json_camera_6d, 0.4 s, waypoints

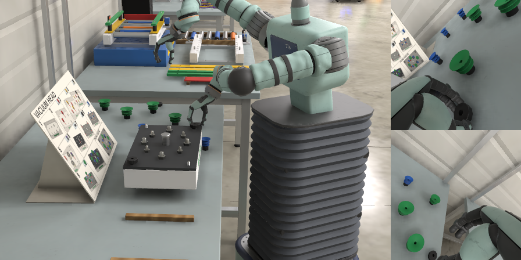R -119 -269 2126, 0 93 37, -88 -18 44, 38, tips 12 14 104, 20 64 106, 6 65 105. L 10 -25 2058, 0 93 37, 91 -15 38, 23, tips 13 -22 105, 20 -57 106, 5 -57 105. Base. Camera 750, 0 -93 -37
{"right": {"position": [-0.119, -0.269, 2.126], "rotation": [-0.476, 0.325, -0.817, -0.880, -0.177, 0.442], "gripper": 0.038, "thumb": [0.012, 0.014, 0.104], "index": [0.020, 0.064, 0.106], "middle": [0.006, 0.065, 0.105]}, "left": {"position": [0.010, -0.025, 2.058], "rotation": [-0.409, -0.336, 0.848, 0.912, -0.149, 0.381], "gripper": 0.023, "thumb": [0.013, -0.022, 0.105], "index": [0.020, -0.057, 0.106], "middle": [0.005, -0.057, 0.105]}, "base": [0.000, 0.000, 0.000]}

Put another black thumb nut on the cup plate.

{"right": {"position": [-0.119, -0.269, 2.126], "rotation": [-0.476, 0.325, -0.817, -0.879, -0.178, 0.441], "gripper": 0.038, "thumb": [0.013, 0.014, 0.104], "index": [0.020, 0.064, 0.106], "middle": [0.006, 0.065, 0.105]}, "left": {"position": [0.010, -0.053, 2.044], "rotation": [-0.401, -0.336, 0.852, 0.916, -0.146, 0.373], "gripper": 0.008, "thumb": [0.014, -0.029, 0.103], "index": [0.019, -0.051, 0.104], "middle": [0.005, -0.054, 0.105]}, "base": [0.000, 0.000, 0.000]}
